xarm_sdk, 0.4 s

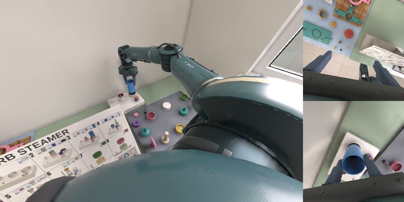R 620 -346 157, 1 0 -100, -83 -55 -1, 52. L 438 367 434, 0 0 -100, 0 -100 0, 110. Base. Head -43 46. Camera 88 -55 577, 51 -48 -72, -68 -73 0
right.set_servo_cartesian([619.6, -346.4, 156.8, -179.5, -0.1, -56.3])
right.set_gripper_position(403)
left.set_servo_cartesian([437.6, 367.1, 434.1, -180.0, 0.0, 0.0])
left.set_gripper_position(850)
base.move(0.0, 0.0, 0.0)
head.move(-42.9, 45.7)

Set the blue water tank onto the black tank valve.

right.set_servo_cartesian([619.4, -346.8, 147.7, -179.5, -0.1, -56.4])
right.set_gripper_position(369)
left.set_servo_cartesian([437.8, 367.4, 434.2, -180.0, 0.0, 0.1])
